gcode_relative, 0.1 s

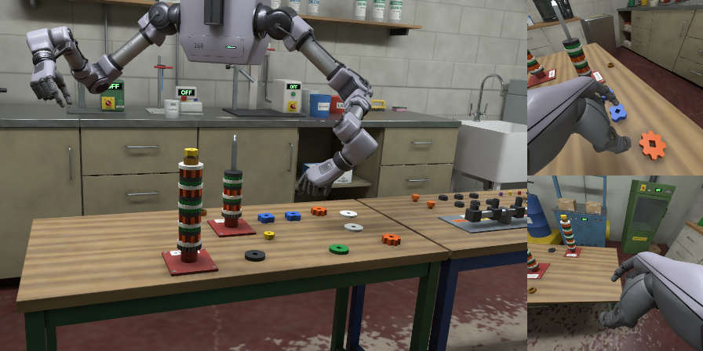R 483 -317 323, -18 42 -89, 95 31 -5, 40, tips 15 9 124, 24 84 126, 5 43 74, -11 40 66, -27 38 59. L 269 425 88, -41 -19 -89, -50 87 4, 41, tips 15 -8 124, 24 -84 126, 5 -44 74, -11 -40 66, -27 -37 59. Base. Camera 1703 708 493, -93 -29 -24, -31 95 6

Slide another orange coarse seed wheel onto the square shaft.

T1 G91 G1 X0.0 Y0.0 Z0.0 A0.0 B0.0 C0.0 S39.5
T2 G91 G1 X-15.7 Y2.8 Z-10.9 A0.1 B0.2 C-0.9 S40.8
